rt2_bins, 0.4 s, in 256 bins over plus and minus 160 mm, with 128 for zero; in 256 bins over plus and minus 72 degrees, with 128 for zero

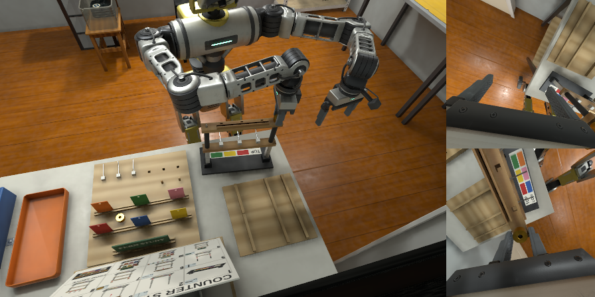R 389 88 272, 1 0 -100, -93 38 -1, 32. L 444 278 253, 0 0 -100, 0 -100 0, 110. Base. Camera 824 -310 898, -51 24 -83, 39 92 3

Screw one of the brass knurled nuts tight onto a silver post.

0 128 128 128 129 129 57 203 128 128 128 128 128 128 0 128 128 128
